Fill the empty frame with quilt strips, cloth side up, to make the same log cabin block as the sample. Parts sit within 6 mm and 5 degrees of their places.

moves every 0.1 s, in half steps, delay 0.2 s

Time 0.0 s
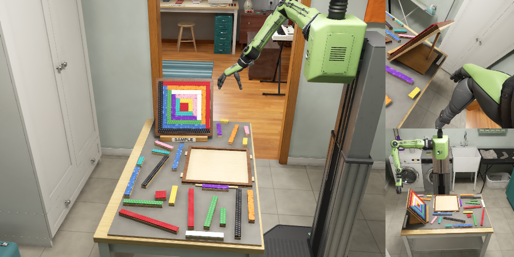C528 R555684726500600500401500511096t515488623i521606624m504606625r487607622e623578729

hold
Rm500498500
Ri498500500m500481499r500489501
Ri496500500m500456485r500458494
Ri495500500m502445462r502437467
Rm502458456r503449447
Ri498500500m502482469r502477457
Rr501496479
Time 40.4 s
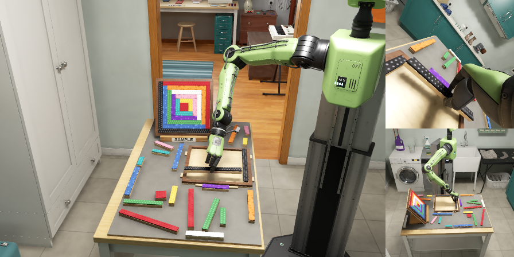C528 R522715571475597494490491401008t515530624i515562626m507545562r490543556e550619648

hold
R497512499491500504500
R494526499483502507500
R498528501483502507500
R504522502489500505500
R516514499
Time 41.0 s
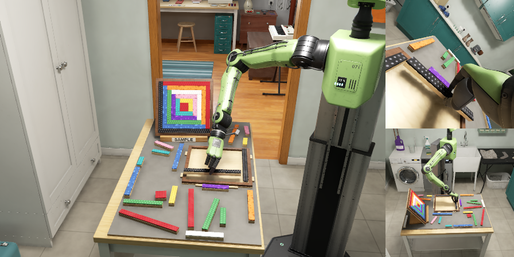C528 R521717571473595488489484402008t515530624i515562626m507545562r490543556e555625650

R526506495499500498500
hold
R507500500
R502504499496500501500t503518494
R501508497493500500500
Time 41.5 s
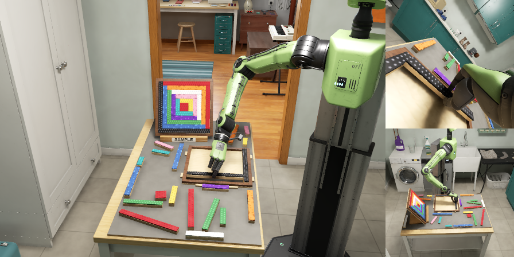C528 R524721570471594483489479403008t515530624i515562626m507545562r490543556e562632652

R502508492491500501500
R502506489489500502500
R501504490489500502500
R501502490493500500500
R501502494496500501500
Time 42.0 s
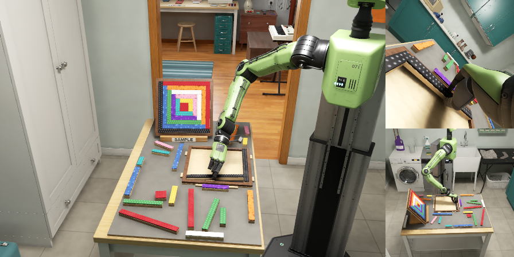C528 R524723569470593477490473404008t514531624i515562626m507545562r490543556e566637652

R502504499
hold
hold
hold
Rt502509498i501492498
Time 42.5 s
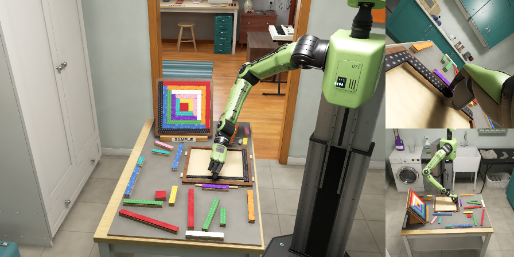C528 R524723568470591473490469406008t515531624i515562626m507545562r490543556e568639651

Rt500501500i500499500
Rt500498500i500501500
Rt500497500i500502500
Rt501496500i500503500
Rt501494500i500506499m500500502r500499502
Rt501493500m500497504r500498506
Ri500503499m500500507r500497507
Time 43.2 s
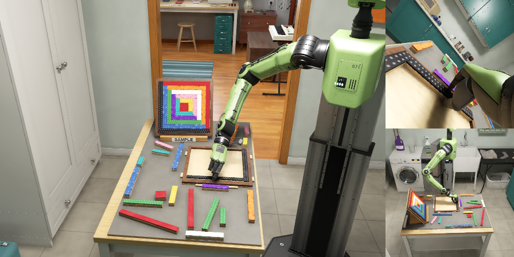C528 R524723568470591473490469406011t514529624i515565626m507545562r490543556e568639651

Rt501494501m500500506r500498506
Rt501494501m500500506r500499504
R498492501502500496500m500499505r500500503
R497478499507500493500t502494501i500499500
R484468501519504497500t501500500
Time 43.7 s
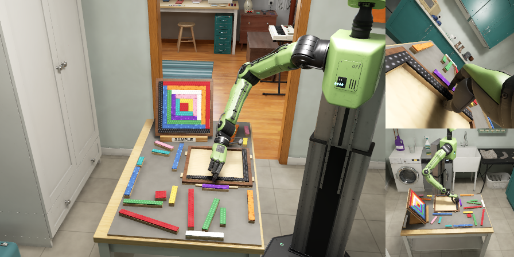C528 R524723568470591473490469406017t514525624i515570625m507544570r490540564e567639651

R459464510537510509500t500504500
R441466522544522516500
R431474536541536518500
R429482549531550518500
R433488559519560518500
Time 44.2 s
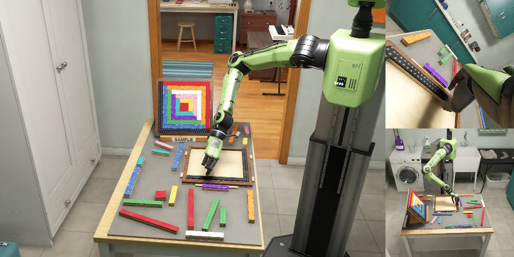C528 R516715571466594498481492402018t516523624i515569625m507543573r490540566e554625649

R439494564511566517500
R445500565507568514500
R450504562504570514500
R453506560501570512500
R456506557499568510500
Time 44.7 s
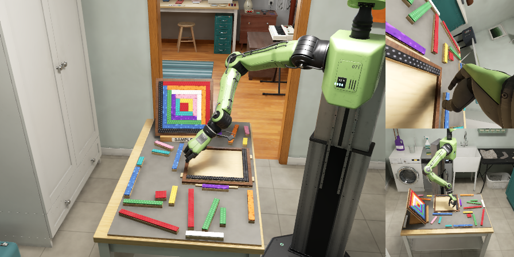C528 R498712589464586536432502427017t515524624i515569625m507543573r490540566e553627647

R459506558499568510500
R464508558497566509500
R468510557497562509500
R477508549498552508500
R486504533501538504500
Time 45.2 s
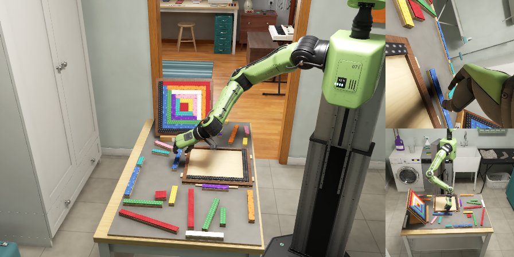C528 R488715606485584553402493483017t515524624i515569625m507543573r490540566e558643640

R493500519501522502500
R498498508
hold
R501498502500500500500
hold
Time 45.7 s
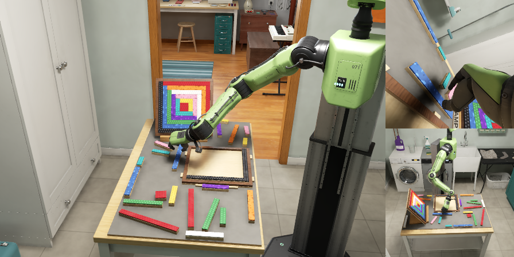C528 R485716614498584555402489514017t515524624i515569625m507543573r490540566e557648634

R500508500499500498500
R499524498500500493500
R499532498501500490500
R499530498497500492500
R500526500495500496500
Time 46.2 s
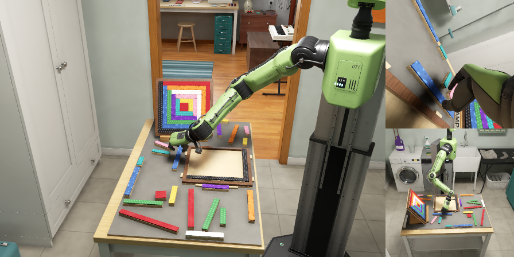C528 R485719614500584555401491514017t515524624i515569625m507543573r490540566e558650632

R501518502494500499500
R501512502
hold
hold
hold
